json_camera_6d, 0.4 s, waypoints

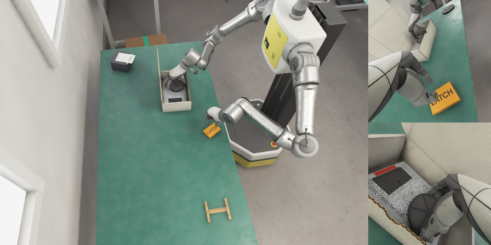R -53 -235 1658, -1 54 84, -96 23 -15, 95, tips 9 -11 133, 25 100 136, 6 102 135, -11 98 131. L 165 -6 1438, -1 54 84, 64 65 -41, 13, tips 15 -30 134, 16 -71 135, 7 -47 80, -11 -43 71. Base. Camera 1296, 1 -54 -84
{"right": {"position": [-0.053, -0.235, 1.658], "rotation": [0.273, 0.811, -0.518, -0.962, 0.226, -0.154], "gripper": 0.095, "thumb": [0.009, -0.011, 0.133], "index": [0.025, 0.100, 0.136], "middle": [0.006, 0.102, 0.135], "ring": [-0.011, 0.098, 0.131]}, "left": {"position": [0.165, -0.006, 1.438], "rotation": [0.769, -0.535, 0.351, 0.640, 0.651, -0.408], "gripper": 0.013, "thumb": [0.015, -0.030, 0.134], "index": [0.016, -0.071, 0.135], "middle": [0.007, -0.047, 0.080], "ring": [-0.011, -0.043, 0.071]}, "base": [0.000, 0.000, 0.000]}

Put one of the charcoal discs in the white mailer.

{"right": {"position": [-0.053, -0.234, 1.659], "rotation": [0.273, 0.811, -0.518, -0.962, 0.225, -0.156], "gripper": 0.098, "thumb": [0.009, -0.012, 0.132], "index": [0.025, 0.101, 0.136], "middle": [0.006, 0.105, 0.135], "ring": [-0.011, 0.101, 0.131]}, "left": {"position": [0.165, -0.006, 1.438], "rotation": [0.769, -0.534, 0.352, 0.640, 0.651, -0.409], "gripper": 0.012, "thumb": [0.015, -0.030, 0.134], "index": [0.016, -0.071, 0.135], "middle": [0.007, -0.047, 0.080], "ring": [-0.011, -0.044, 0.071]}, "base": [0.000, 0.000, 0.000]}
